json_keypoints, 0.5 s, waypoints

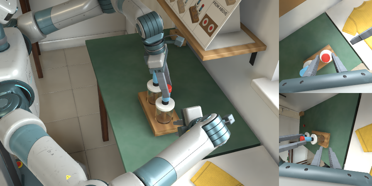R 580 -344 944, 0 71 -71, 1 -71 -71, 26. L 593 -184 980, 25 -12 -96, -43 -90 0, 53. Base. Camera 251 -992 1720, 21 72 -66, 96 -27 1
{"right": {"points": [580.6, -429.2, 1028.6, 580.2, -328.3, 959.9, 580.5, -360.6, 927.5]}, "left": {"points": [563.4, -169.9, 1095.7, 577.7, -216.7, 980.3, 608.8, -151.3, 980.4]}, "base": [0.0, 0.0, 0.000]}

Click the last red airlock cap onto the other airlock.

{"right": {"points": [580.6, -429.2, 1028.5, 580.2, -328.3, 959.7, 580.5, -360.7, 927.4]}, "left": {"points": [552.6, -143.9, 1131.9, 567.4, -190.4, 1016.4, 597.9, -124.7, 1016.6]}}
